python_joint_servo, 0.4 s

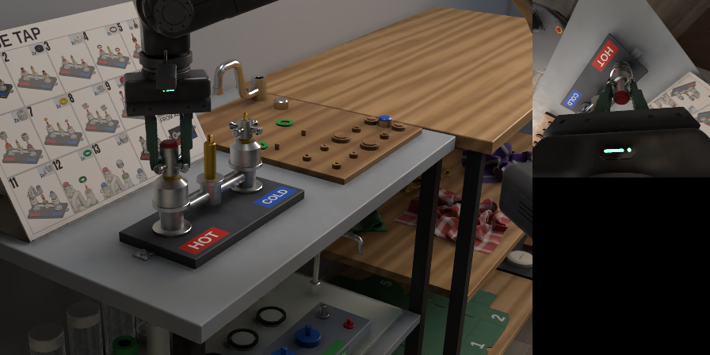R joints -92 58 49 0 73 -88, 106 673 125, 0 0 -100, 0 100 0, 32. Torso joints 476. Base. Camera -925 768 546, 89 -20 -40, -21 -98 1
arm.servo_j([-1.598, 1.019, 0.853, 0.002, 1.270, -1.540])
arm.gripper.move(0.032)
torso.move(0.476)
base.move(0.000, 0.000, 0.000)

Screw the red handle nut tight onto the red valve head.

arm.servo_j([-1.599, 1.019, 0.855, -0.001, 1.270, -1.535])
arm.gripper.move(0.047)
